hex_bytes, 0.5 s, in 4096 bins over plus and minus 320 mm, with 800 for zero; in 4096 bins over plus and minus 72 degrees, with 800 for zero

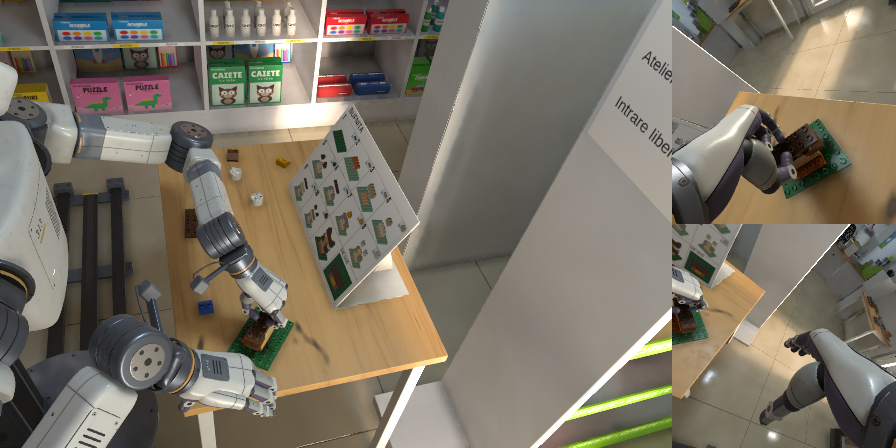R -66 768 357, 0 100 0, 97 0 25, 96, tips 15 -12 123, 21 106 124, 4 106 125, -13 107 122, -28 104 102. L -31 970 621, 0 100 0, -91 0 42, 8, tips 18 -31 107, 18 -62 109, 7 -45 63, -10 -43 56, -22 -42 51. Base. Camera 1035, 9 72 68, 99 -12 0

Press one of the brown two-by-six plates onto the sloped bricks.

8008008008008008000008008008008008008008008008008008008008008008007FB7FF825824819816FFF800800800800800800800800800800800800800800800800800800
